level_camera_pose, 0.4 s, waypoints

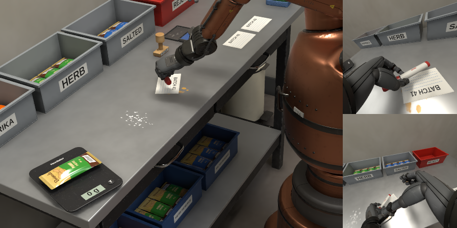R 17 681 1646, -63 67 -39, -35 20 91, 81, tips 13 -10 103, 18 89 104, 3 90 105, -11 90 102. L -78 915 1585, -11 88 47, 98 2 19, 5, tips 14 -27 104, 13 -51 105, 6 -38 52, -8 -36 47. Camera 974, -3 56 83, 100 6 0
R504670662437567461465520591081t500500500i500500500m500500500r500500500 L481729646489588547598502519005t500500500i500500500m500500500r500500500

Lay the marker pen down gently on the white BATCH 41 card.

R504670661 L482736653489584554598500521000t501487496i502513496
